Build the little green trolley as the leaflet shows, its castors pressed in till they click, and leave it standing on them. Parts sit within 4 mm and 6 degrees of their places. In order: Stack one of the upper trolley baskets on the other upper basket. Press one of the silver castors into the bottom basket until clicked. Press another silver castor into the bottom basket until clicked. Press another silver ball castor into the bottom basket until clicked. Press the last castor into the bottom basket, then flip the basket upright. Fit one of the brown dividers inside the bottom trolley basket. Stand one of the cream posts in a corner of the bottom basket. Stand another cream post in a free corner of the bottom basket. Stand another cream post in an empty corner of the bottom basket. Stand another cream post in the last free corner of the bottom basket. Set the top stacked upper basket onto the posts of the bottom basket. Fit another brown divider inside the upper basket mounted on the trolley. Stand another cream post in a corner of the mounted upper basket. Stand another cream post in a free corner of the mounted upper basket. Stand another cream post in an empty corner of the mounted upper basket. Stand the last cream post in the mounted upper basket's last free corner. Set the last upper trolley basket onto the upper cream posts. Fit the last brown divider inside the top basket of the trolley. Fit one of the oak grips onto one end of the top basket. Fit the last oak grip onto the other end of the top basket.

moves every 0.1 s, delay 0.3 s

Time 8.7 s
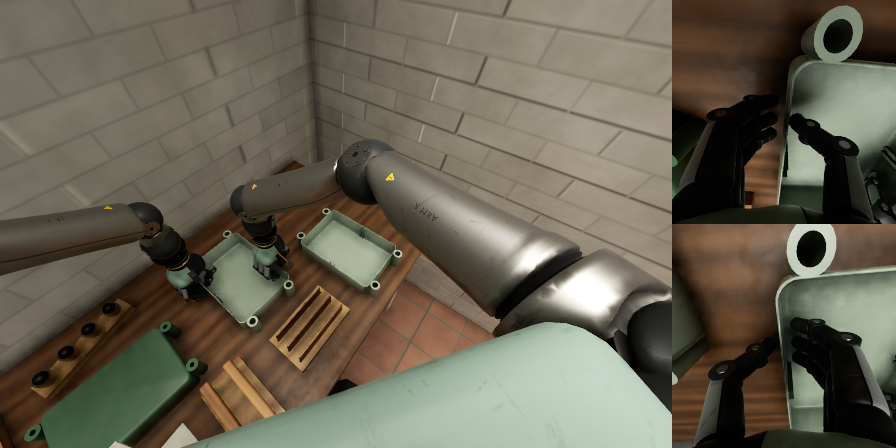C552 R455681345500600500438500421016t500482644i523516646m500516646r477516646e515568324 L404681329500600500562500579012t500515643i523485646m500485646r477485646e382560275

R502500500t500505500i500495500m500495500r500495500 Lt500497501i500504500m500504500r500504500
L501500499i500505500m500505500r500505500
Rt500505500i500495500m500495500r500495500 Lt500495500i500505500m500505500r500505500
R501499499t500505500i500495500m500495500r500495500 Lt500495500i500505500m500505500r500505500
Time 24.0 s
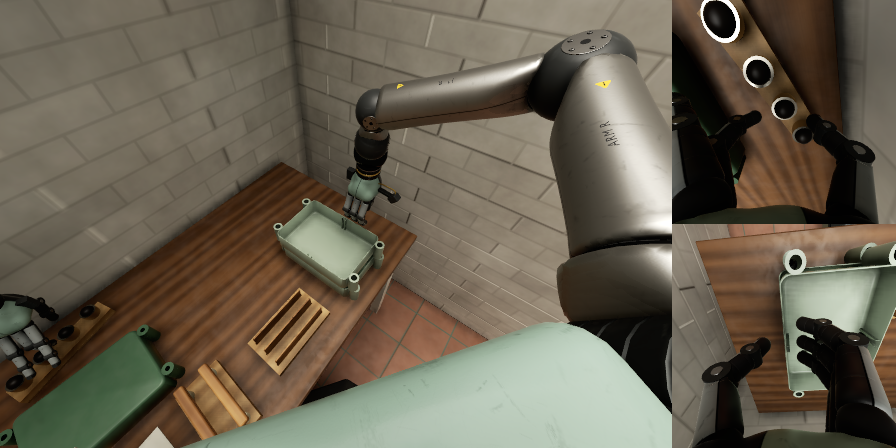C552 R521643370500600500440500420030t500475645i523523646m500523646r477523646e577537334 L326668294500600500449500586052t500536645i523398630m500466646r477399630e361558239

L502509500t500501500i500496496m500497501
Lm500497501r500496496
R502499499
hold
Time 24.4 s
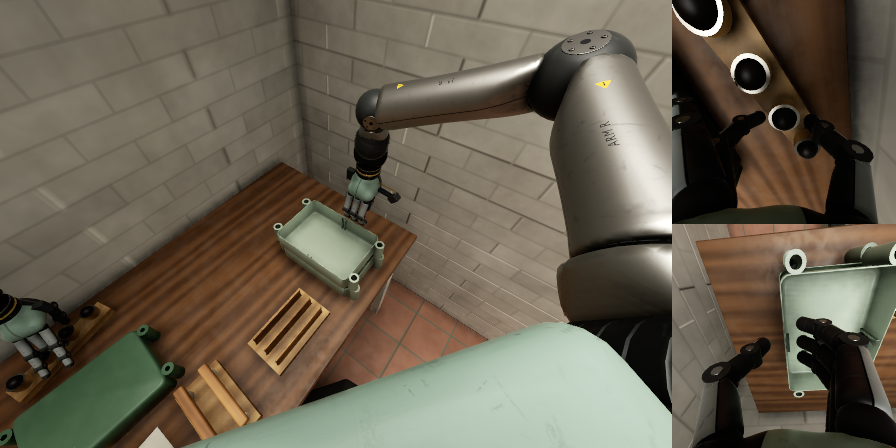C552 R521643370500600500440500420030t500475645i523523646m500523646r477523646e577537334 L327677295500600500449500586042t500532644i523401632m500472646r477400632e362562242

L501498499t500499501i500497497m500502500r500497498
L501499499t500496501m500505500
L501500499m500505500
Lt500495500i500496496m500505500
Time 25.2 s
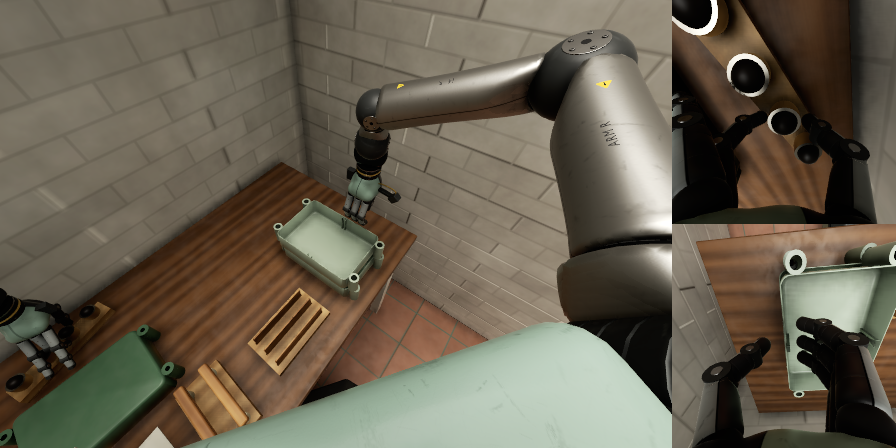C552 R521643370500600500440500420030t500475645i523523646m500523646r477523646e577537334 L327677295500600500449500586037t500529645i523402633m500474647r477398629e362563242

Lt500467484i500501500m500548471r500506505
Lt500457474i500504503m500557455r500506505
L502496499t500458475i500506505m500556456r500506505
L503488499i500507505r500506505
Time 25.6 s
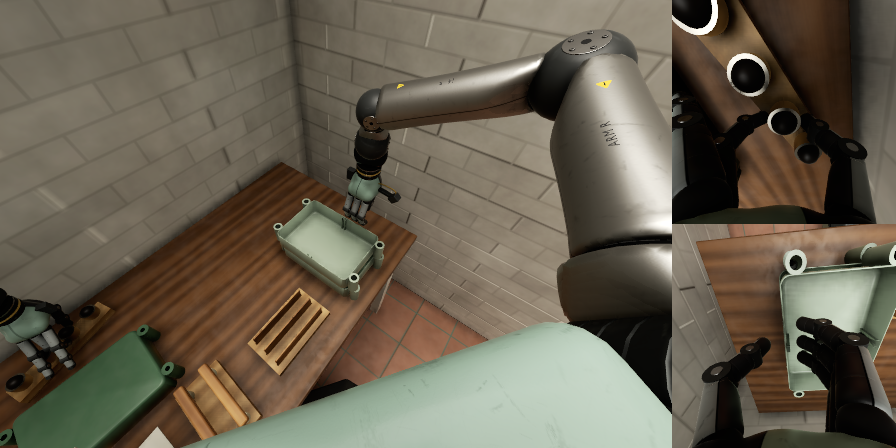C552 R521643370500600500440500420030t500475645i523523646m500523646r477523646e577537334 L327677295500600500449500586032t500526645i523401632m500477646r477399630e362563242

L506479500500499500500i500507505m500557456r500507505e498487495
L520478501500497500500t500460477i500506504e496485491
L535483501500495500500i500506504r500504503
L543486501500493500500r500505503
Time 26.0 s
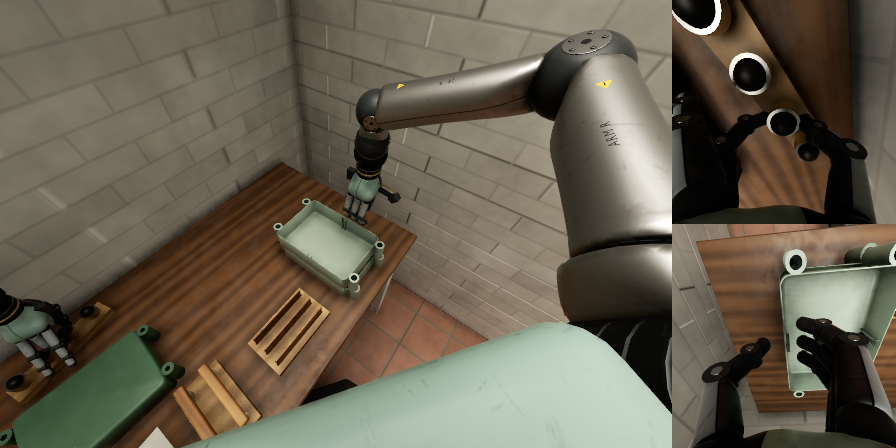C552 R521643370500600500440500420030t500475645i523523646m500523646r477523646e577537334 L328674295500600500449500586030t500524643i523408638m500477646r477406636e361560240

L545486502500493500500
L546487502500493500500r500502501
L546487502500493499500r500502501
L547487503500493499500
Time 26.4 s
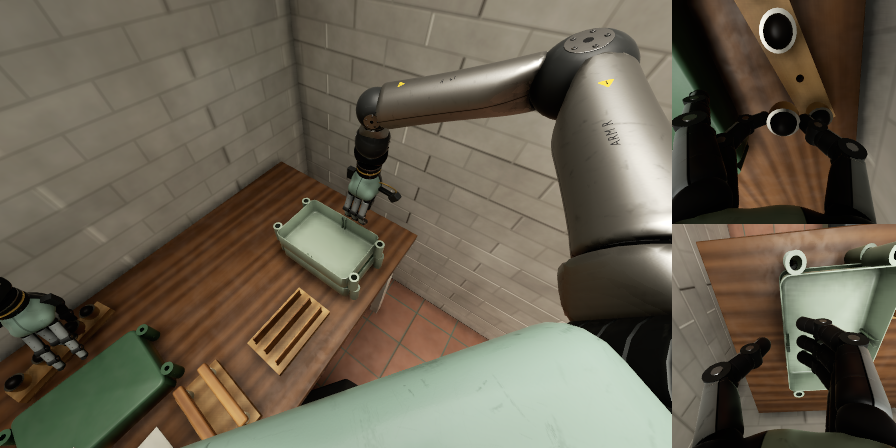C552 R521642370500600500440500420030t500475645i523523646m500523646r477523646e577536334 L345666296500600500441499581030t500524644i523415642m500477646r477414642e359555233

Re497501501 L545487502500493500500e501495506
L544487502500493500500r500503501
L541488502500494499500
L533491502500495499500m500557455r500503501
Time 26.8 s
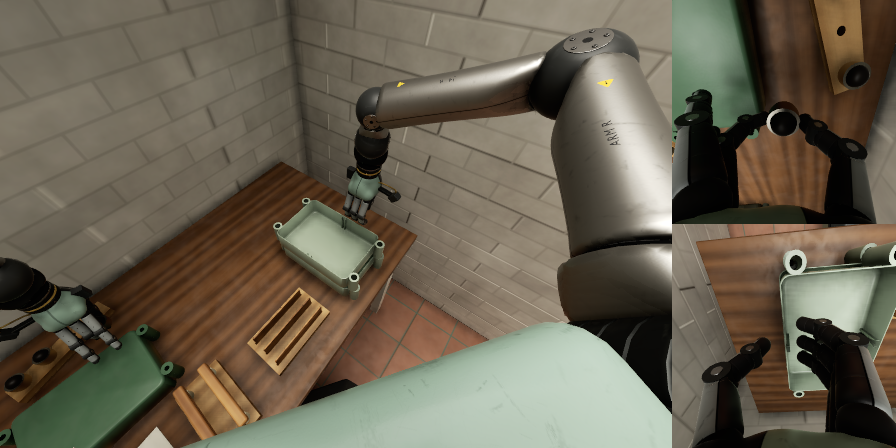C552 R521642370500600500440500420030t500475645i523523646m500523646r477523646e577536334 L363661297500600501434499575030t500524644i523415642m500477646r477415642e359553232

L524493500499497500500r500504502
L513496500500498500500
L505498500
hold
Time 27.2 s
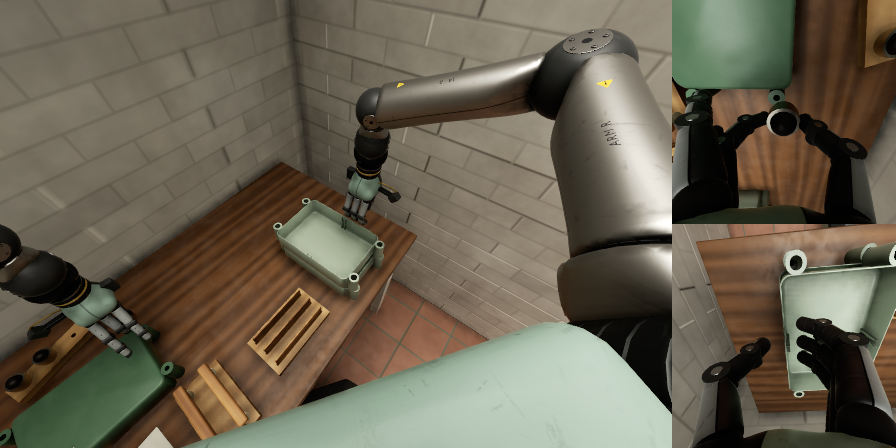C552 R521642370500600500440500420030t500475645i523523646m500523646r477523646e577537334 L378657298500600500428500569030t500524644i523415642m500477646r477419644e359553234

hold
hold
L496506496499500499500
L492513493
L493516493
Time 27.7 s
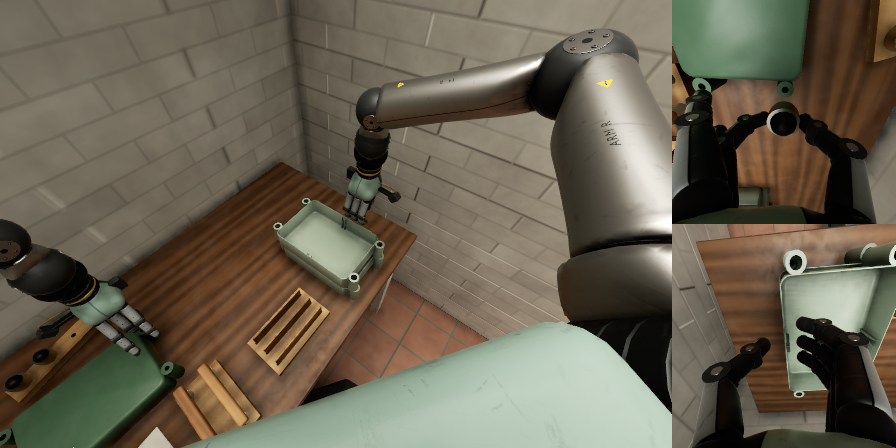C552 R521642370500600500440500420030t500475645i523523646m500523646r477523646e577537334 L380657298500600501427499568030t500524644i523415642m500477646r477422645e359553234

L497515496
L500512498500500500500
L501510499
hold
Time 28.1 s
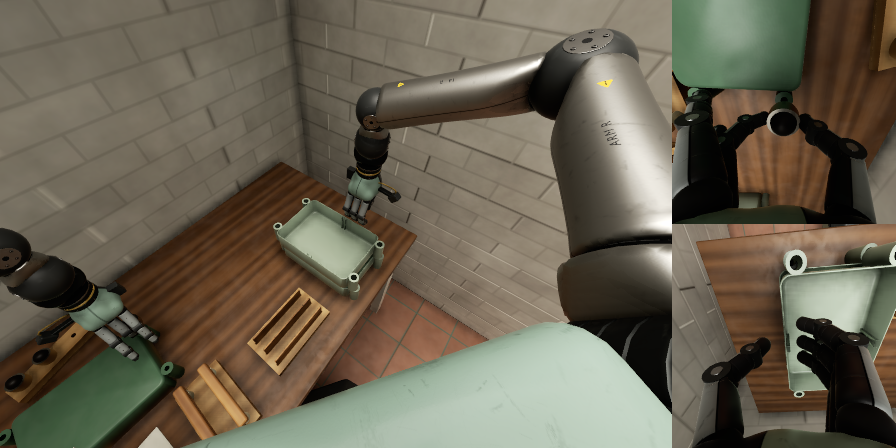C552 R521642370500600500440500420030t500475645i523523646m500523646r477523646e577537334 L377662296501600500427501568030t500524644i523415642m500477646r477422645e359555234

L501501499
hold
hold
L501501499
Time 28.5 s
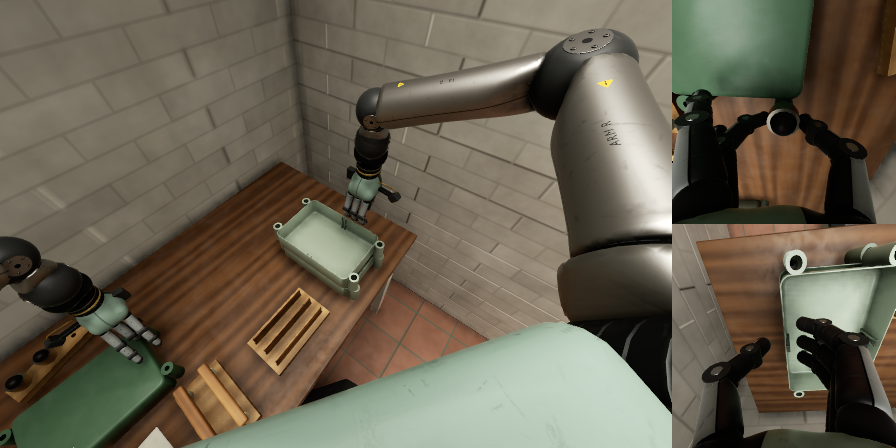C552 R521642370500600500440500420030t500475645i523523646m500523646r477523646e577537334 L377666296501600499427501568030t500524644i523415642m500477646r477422645e360556235

L501504499
L501506500
L501506500
L501507499
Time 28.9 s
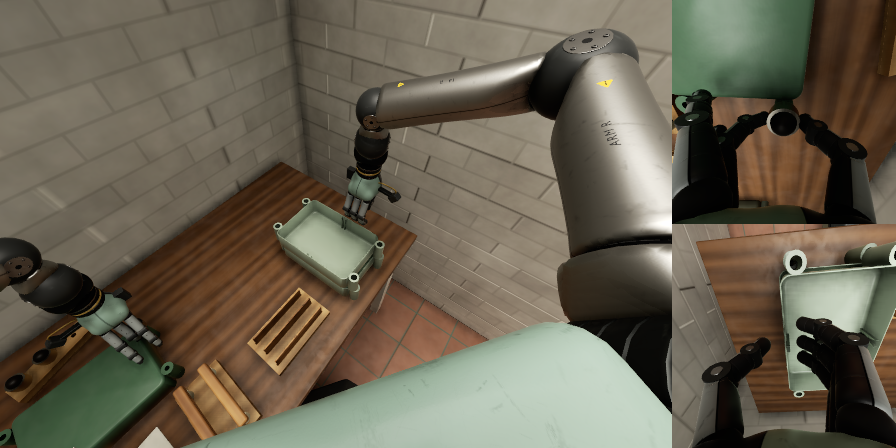C552 R521642370500600500440500420030t500475645i523523646m500523646r477523646e577537334 L377668296501600499427501568030t500524643i523415642m500477646r477422645e360557235

L501510499
L500512499
L500514499t500460477m500557457r500501500e502502508
L500514498e502502508
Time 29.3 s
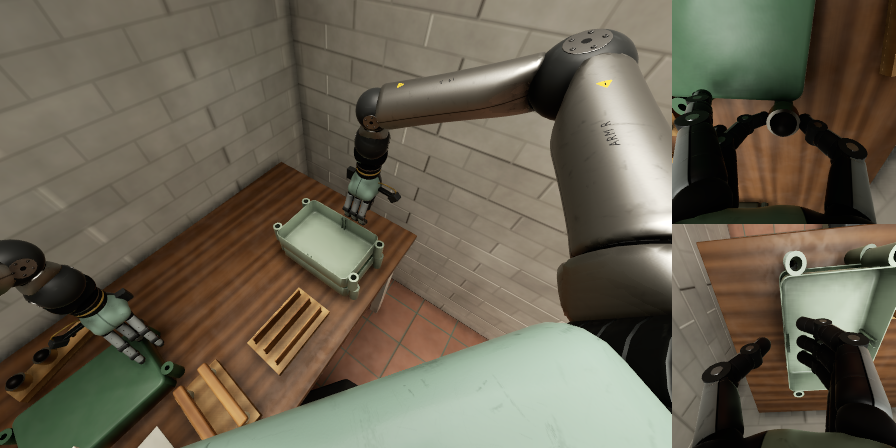C552 R520642371500600500440500420030t500475645i523523646m500523646r477523646e576537334 L377668297501600500427501568030t500524643i523415642m500476645r477422645e359558236

Le502505506
L501513498
hold
L501512498
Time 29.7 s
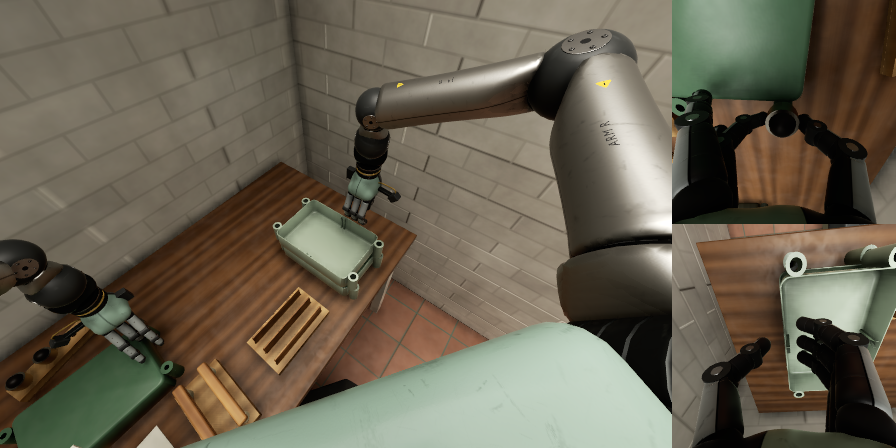C552 R520642371500600500440500420030t500475645i523523646m500523646r477523646e576537335 L376669297501600500427501568030t500523643i523415642m500475645r477423645e359557237

L501508498
L501503498
L501498498
L501494499
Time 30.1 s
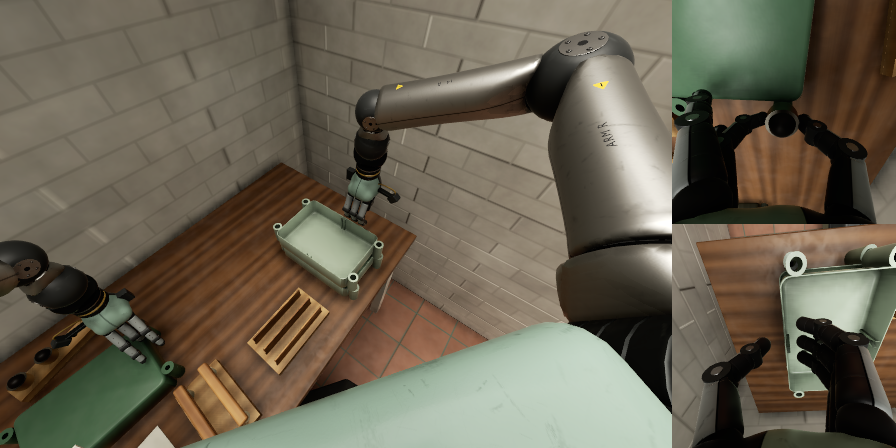C552 R520643371500600500440500420030t500475645i523523646m500523646r477523646e576537335 L376669297501600500427501568030t500523642i523415642m500475645r477423645e359557237

L501491499
L502489499
L502491500
hold
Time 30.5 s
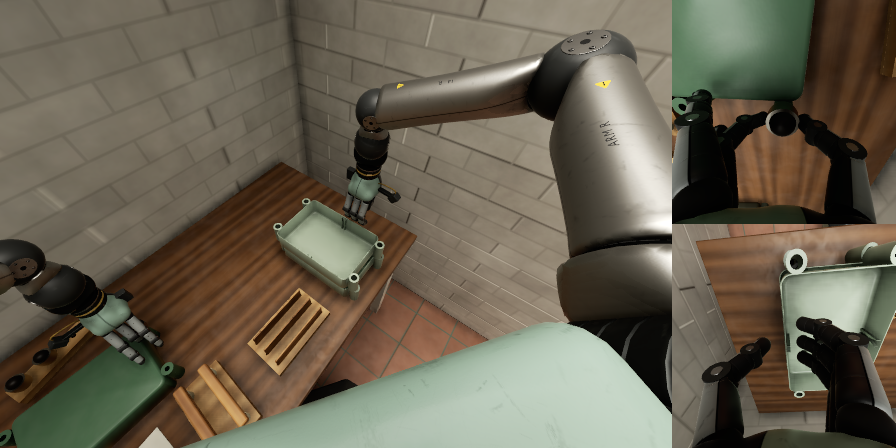C552 R521643370500600500440500420030t500475645i523523646m500523646r477523646e577537333 L377668296501600499427502568030t500523643i523415642m500476645r477423645e360557235

hold
hold
hold
L502503499t500469485m500549472
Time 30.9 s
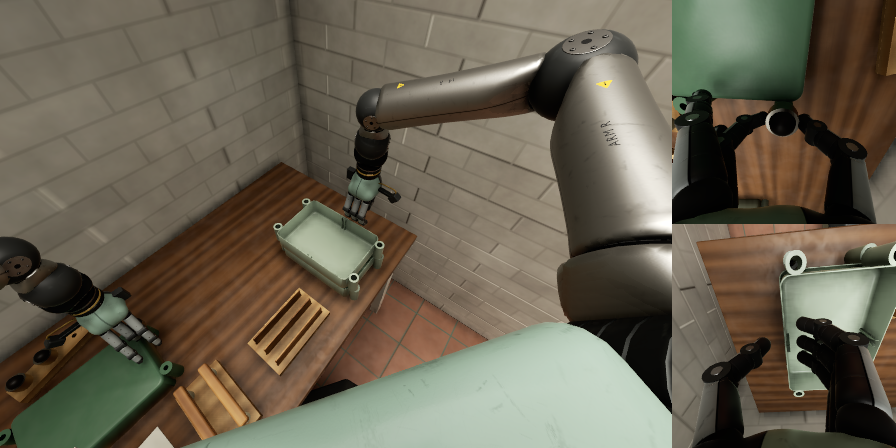C552 R521643370500600500440500420030t500475645i523523646m500523646r477523646e577537334 L377666296501600499427501568030t500523643i523415642m500475645r477423645e360556235

L501508499t500489496m500519494
L501506498t500501500m500501500
Lm500499500
hold
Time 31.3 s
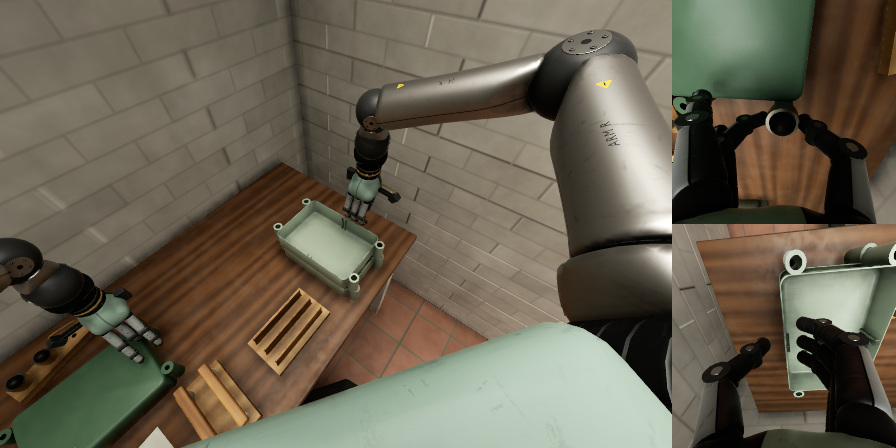C552 R521643370500600500440500420030t500475645i523523646m500523646r477523646e577537334 L377669296501600499427501568032t500524643i523415642m500475646r477423645e360557235

Lt500499500
L501500499t500501500m500498500
L501498499t500507500i500494496m500493500r500492496
L501489499t500510501i500490493m500492500r500484491
L499478500t500509501i500487491m500495500r500483491
L493469502t500505501i500490492r500484489
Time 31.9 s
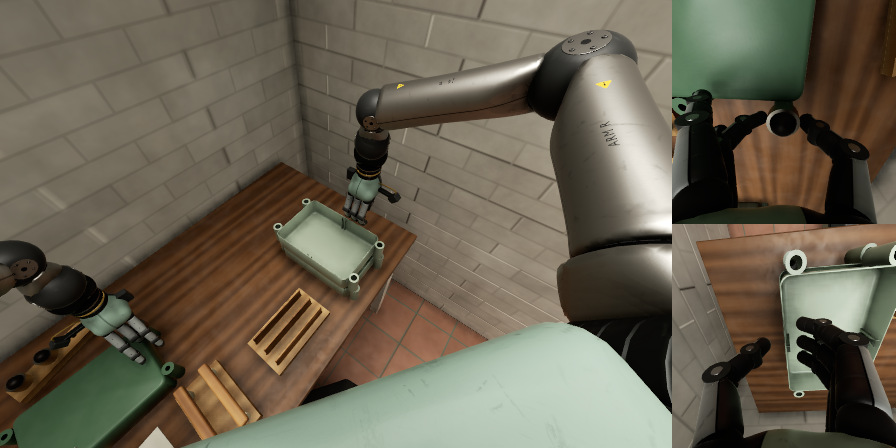C552 R521643370500600500440500420030t500475645i523523646m500523646r477523646e577537334 L377669296501600499427501568037t500527644i523415642m500472646r477423645e360557236

L484466504i500492493r500490492
L471477508500501500500r500493494
L460492511i500496497
L455503513e503498514
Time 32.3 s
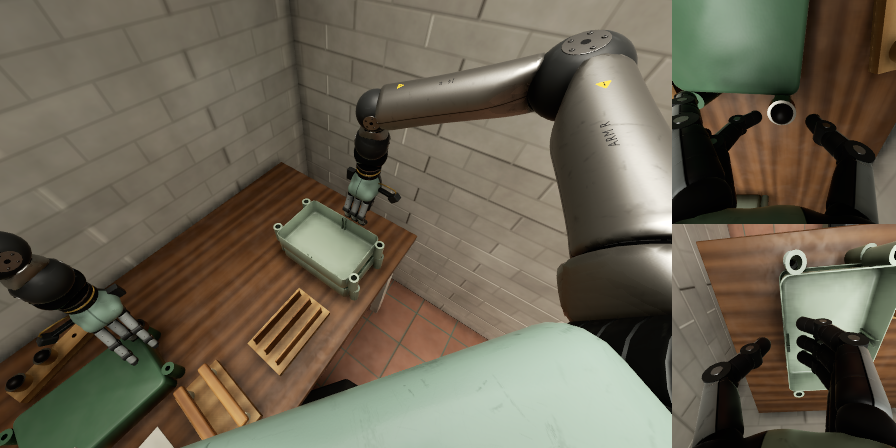C552 R521643370500600500440500420030t500475645i523523646m500523646r477523646e577537334 L374657297501600500427501568052t500536645i523401632m500466646r477402633e359553232

L455508513500501501500r500499499
L456509512
L456509512
L459510511500501501500
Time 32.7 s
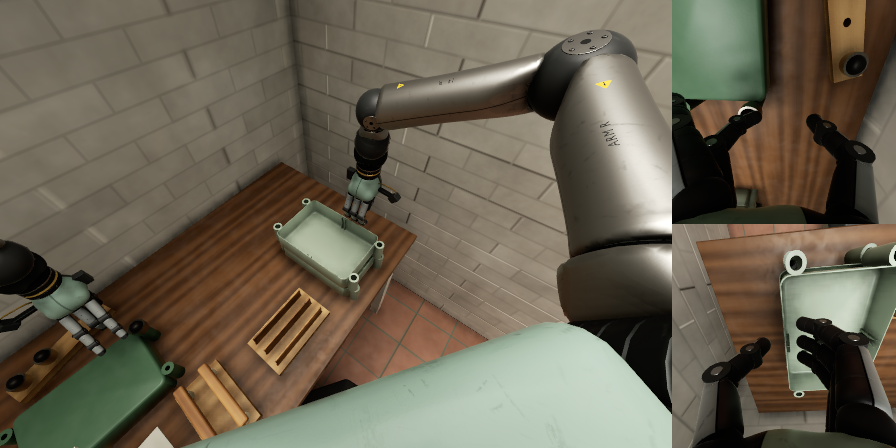C552 R521642370500600500440500420030t500475645i523523646m500523646r477523646e577536334 L357655302502600499428502569052t500536645i523397629m500466646r477398630e360552236

L463512510
L475515507
L488516503
L496510500
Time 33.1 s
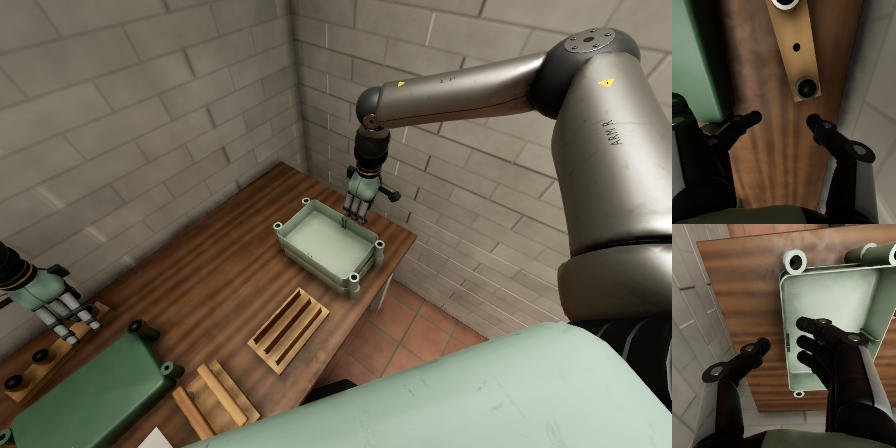C552 R521642370500600500440500420030t500475645i523523646m500523646r477523646e577536334 L338660307501600499429502570052t500536645i523397629m500466646r477398629e364555248

L500503499501500501500
hold
hold
L502509498500500501500t500498500m500501500
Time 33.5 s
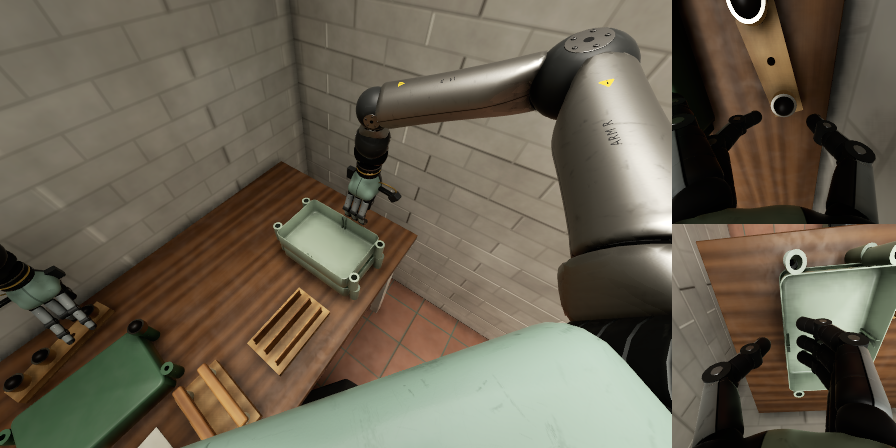C552 R521642370500600500440500420030t500475645i523523646m500523646r477523646e577536333 L333666309501600499429501570052t500536645i523397629m500466646r477398629e365559251

L503520498t500497500m500504500
L503523498t500489498i500503502m500517497r500503503
L502518499t500498500i500501500m500502500r500499500
L501510499t500501500i500499499m500496501
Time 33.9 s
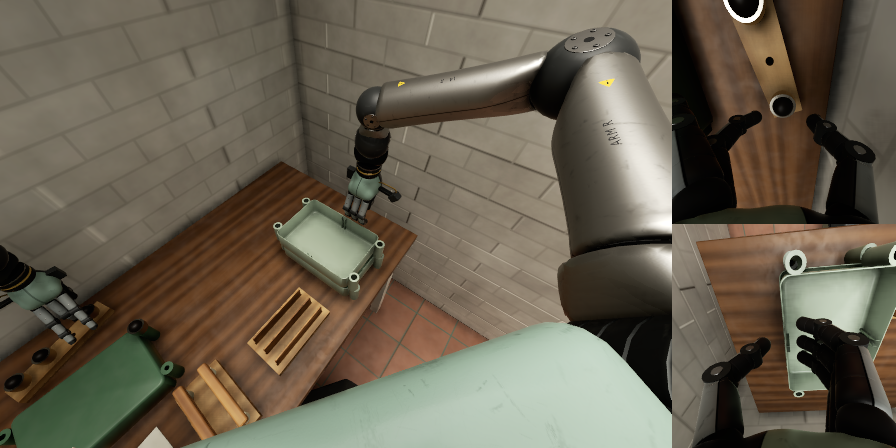C552 R521642370500600500440500420030t500475645i523523646m500523646r477523646e577536334 L333669308500600500429500570051t500535645i523397629m500467646r477398629e366561252

Lt500504501m500492502r500499499
hold
hold
L502499499t500499500m500502500
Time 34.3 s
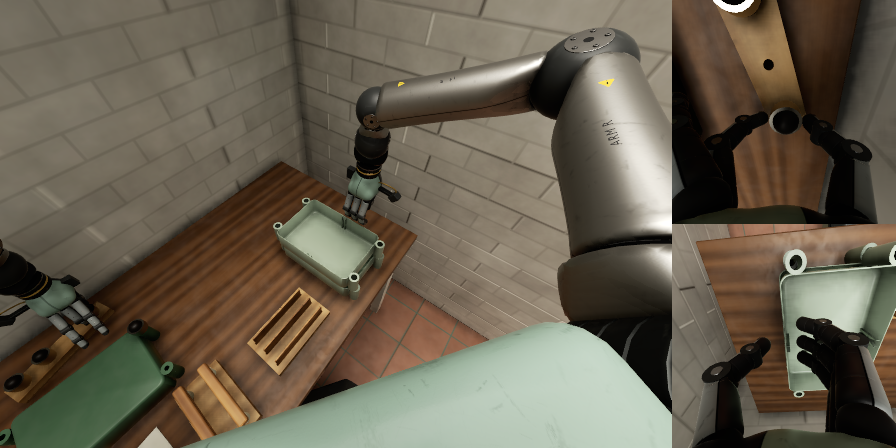C552 R521642370500600500440500420030t500475645i523523646m500523646r477523646e577536333 L333676308500600500429500570044t500532644i523398629m500470646r477398630e367564253

L501500499t500495500m500505500
L501500499m500505500
Lt500495500m500505500
Lt500495500m500505500
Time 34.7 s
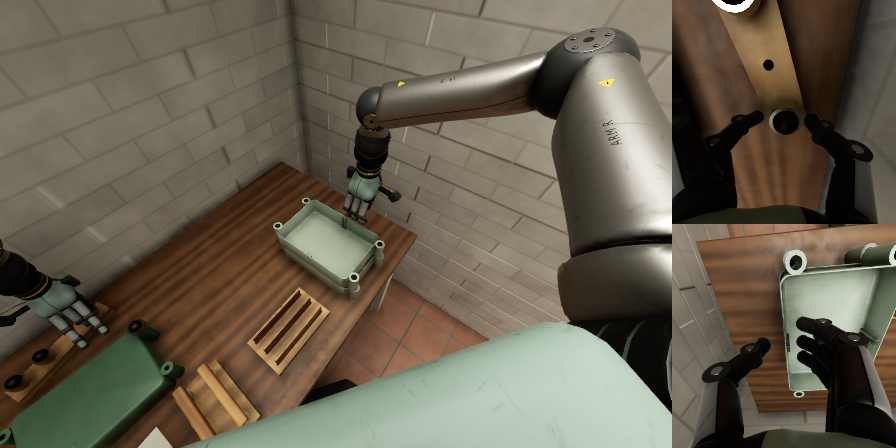C552 R521642370500600500440500420030t500475645i523523646m500523646r477523646e577536334 L333677308500600500429500570045t500532645i523397629m500470647r477399631e367564253

Lt500495500m500505500
Lt500499500m500502500
Lt500484495i500503502m500525490r500500499
Lt500468485i500506505m500547472r500502502
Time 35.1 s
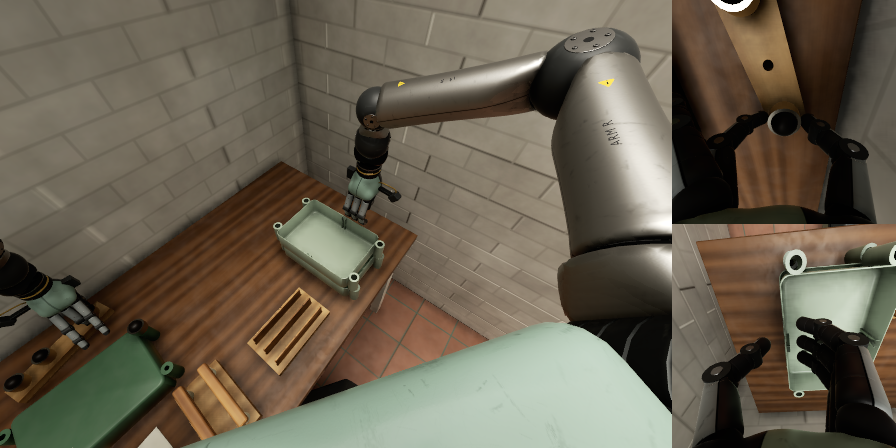C552 R521642370500600500440500420030t500475645i523523646m500523646r477523646e577536334 L333677308500600500429500570035t500527645i523397629m500475647r477399631e367565253

L501497499t500457475i500506505m500557455r500505504
L502488499t500458475i500506505m500555456r500506504
L505477500t500458475i500506505m500556456r500506505
L516472502t500459476i500507505r500507504
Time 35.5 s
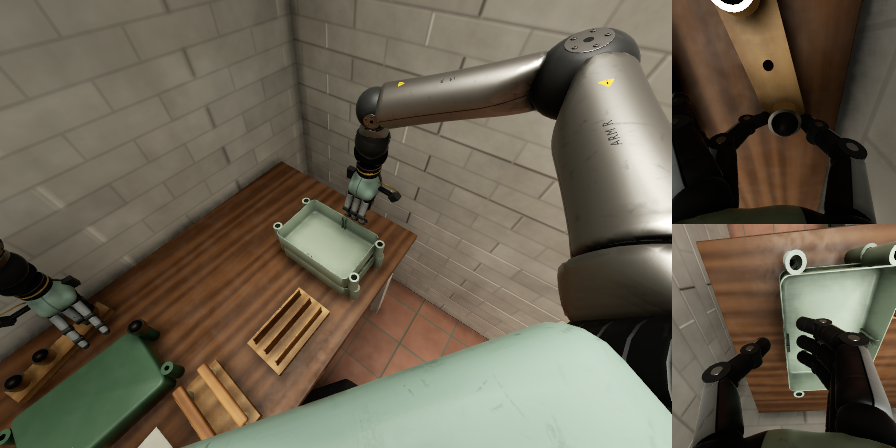C552 R521642370500600500440500420030t500475645i523523646m500523646r477523646e577536333 L333677308500600500429500570030t500525644i523402633m500477646r477403634e367564253

L528470505i500507504r500507504e495480493
L534470506i500507504r500507504
L537469507i500507504r500507504
L537471507i500507504r500507504
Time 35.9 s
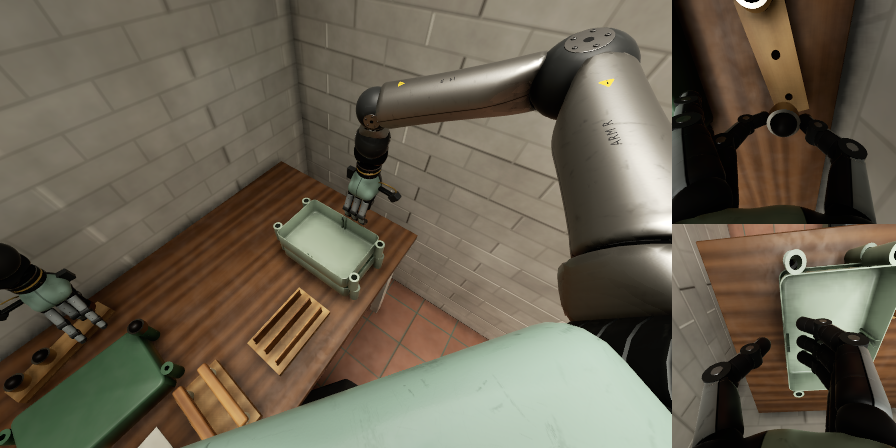C552 R521642370500600500440500420030t500475645i523523646m500523646r477523646e577536334 L341665310499600500429500570030t500524644i523412640m500477646r477413640e364557248

L537470507i500507504
L537470507
L536471506
L535471506e503486507
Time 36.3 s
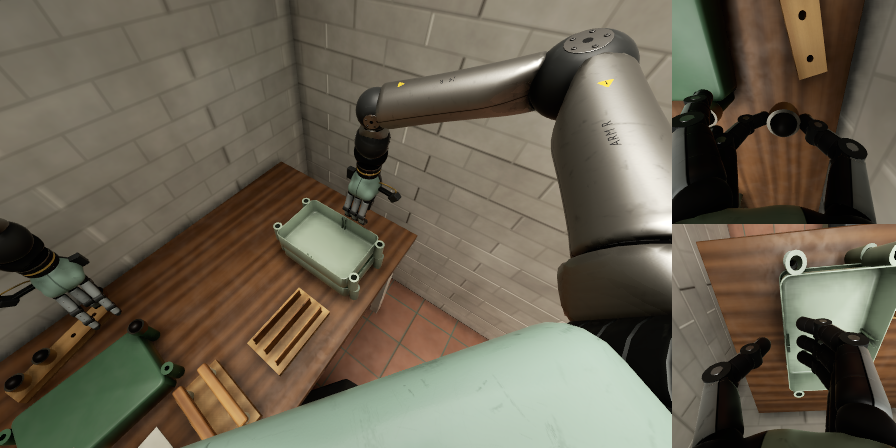C552 R521642370500600500440500420030t500475645i523523646m500523646r477523646e577536334 L355653313499600500429499570030t500524644i523418644m500477646r477419644e363551245

L533473506e505481510
L527479505e506484511
L519485503e505489509
L510491501e503492505
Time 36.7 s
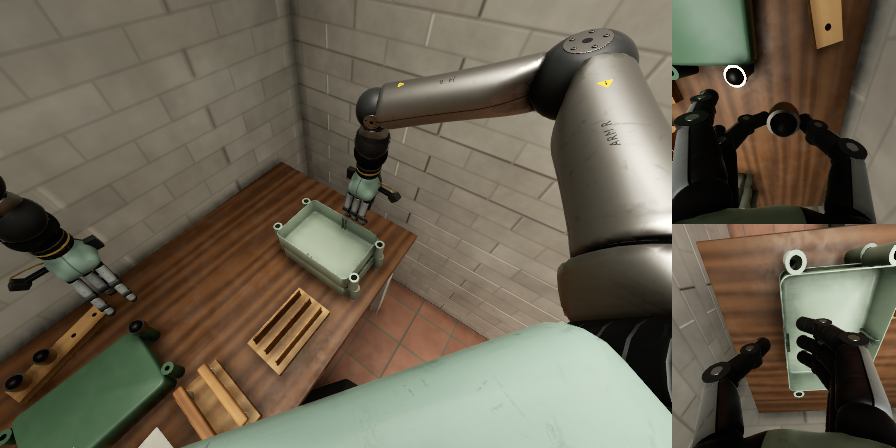C552 R521642370500600500440500420030t500475645i523523646m500523646r477523646e577537334 L370641316499600500429499570030t500524644i523421645m500477646r477420645e363545247

L504496500
hold
hold
hold
